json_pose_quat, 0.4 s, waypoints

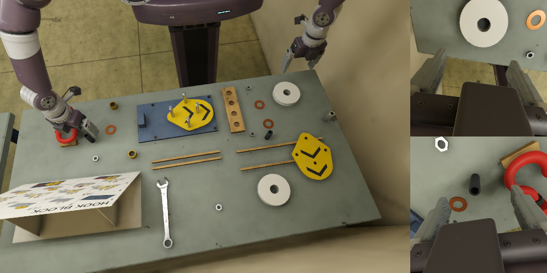R 381 -478 81, 0 0 -100, -31 -95 0, 94. L 273 338 150, 0 0 -100, 0 -100 0, 94. Base. Camera 788 -87 816, -39 6 -92, 15 99 0
{"right": {"position": [0.381, -0.478, 0.081], "rotation": [0.002, -0.987, 0.158, 0.003], "gripper": 0.094}, "left": {"position": [0.273, 0.338, 0.150], "rotation": [0.001, -1.000, 0.001, -0.002], "gripper": 0.094}, "base": [0.000, 0.000, 0.000]}

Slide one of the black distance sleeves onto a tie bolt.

{"right": {"position": [0.389, -0.475, 0.050], "gripper": 0.037}, "left": {"position": [0.274, 0.338, 0.150]}}
